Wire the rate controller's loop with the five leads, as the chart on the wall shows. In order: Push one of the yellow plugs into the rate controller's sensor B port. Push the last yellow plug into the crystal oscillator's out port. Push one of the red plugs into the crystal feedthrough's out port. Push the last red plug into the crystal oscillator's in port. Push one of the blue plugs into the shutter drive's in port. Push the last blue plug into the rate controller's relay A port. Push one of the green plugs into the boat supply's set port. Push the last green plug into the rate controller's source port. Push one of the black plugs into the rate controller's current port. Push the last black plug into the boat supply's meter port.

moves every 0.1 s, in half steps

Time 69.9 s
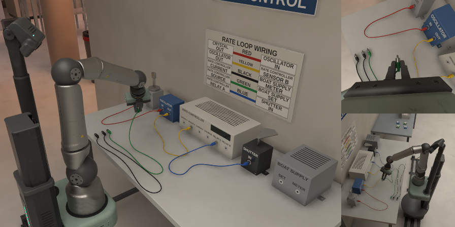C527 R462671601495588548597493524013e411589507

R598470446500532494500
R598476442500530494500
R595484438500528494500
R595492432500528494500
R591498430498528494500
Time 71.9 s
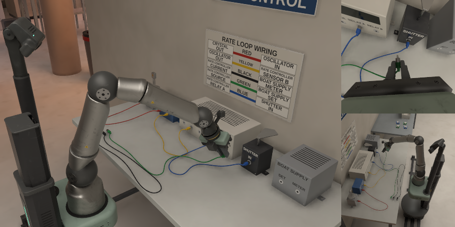C527 R555682517545586523576476439013e447595488

R575526419496520496500
R575526417498522496500
R575528421498520496500
R577530423496518498500
R577530437496516498500
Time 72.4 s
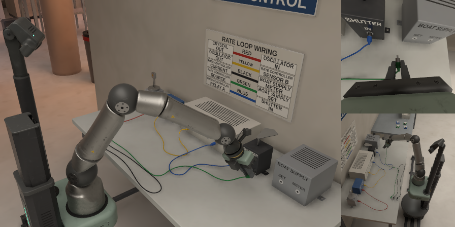C527 R576690495550586511563473427013e464604483

R574530455498512498500
R561526475500508498500
R546520492
R528512501
R514506501
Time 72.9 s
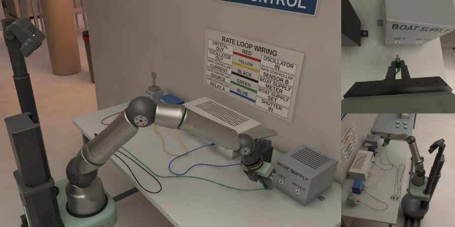C527 R591696488552585507557472423013e477613482

R506502502
hold
hold
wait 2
R506500504498500500500
R514500507
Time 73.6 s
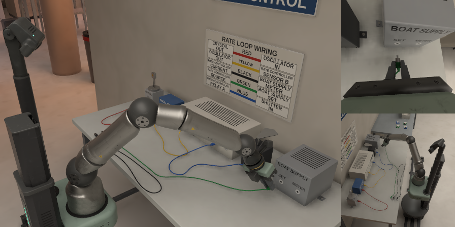C527 R593696489552585507557471423013e478614482

R520500511
R522498511500502500500
R521500515
R517500513
R514500509
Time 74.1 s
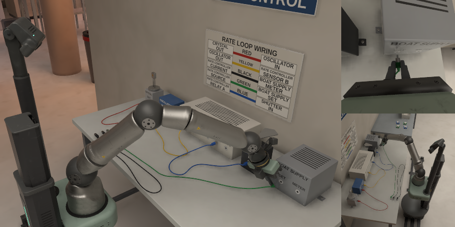C527 R598696492552585506557471423013e482618485

R512500509
R512500509
R512500511
R514500511
R517500513
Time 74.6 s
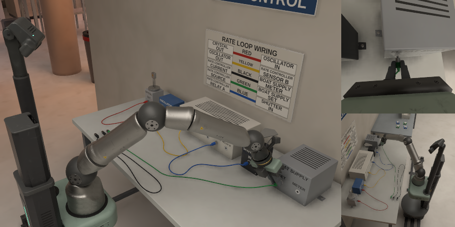C527 R600696494551586506557472423013e484620486

R519500515
R521500515
hold
hold
R508500508
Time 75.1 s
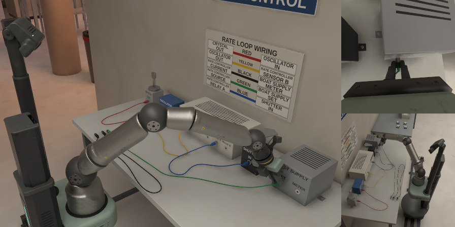C527 R601696494550586505557472423013e485621487

R504500504
R500500500
R496500498
hold
hold
